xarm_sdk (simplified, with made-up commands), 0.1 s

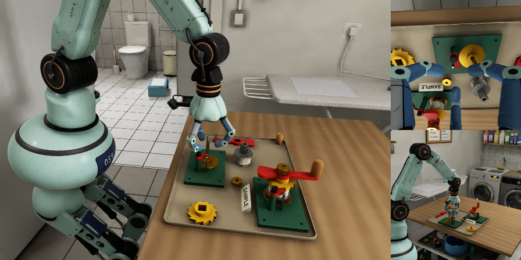R 395 -126 99, 1 -1 -100, 53 85 0, 43, tips 0 -30 133, 26 15 133, -26 15 133. Base. Camera 437 -735 479, -10 87 -48, 99 13 2
arm.set_servo_cartesian([395.2, -126.4, 99.4, -179.9, 0.5, 148.0])
arm.set_gripper_position(260)
arm.move_thumb(0.0, -29.8, 132.8)
arm.move_index(25.7, 14.7, 132.8)
arm.move_middle(-25.7, 14.7, 132.5)
base.move(0.0, 0.0, 0.0)

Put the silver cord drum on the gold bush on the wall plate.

arm.set_servo_cartesian([410.2, -125.3, 100.4, -179.9, 0.5, 163.5])
arm.set_gripper_position(261)
arm.move_thumb(0.0, -29.9, 133.7)
arm.move_index(26.1, 14.8, 132.8)
arm.move_middle(-26.1, 15.1, 132.5)
base.move(-0.1, 0.1, 0.0)
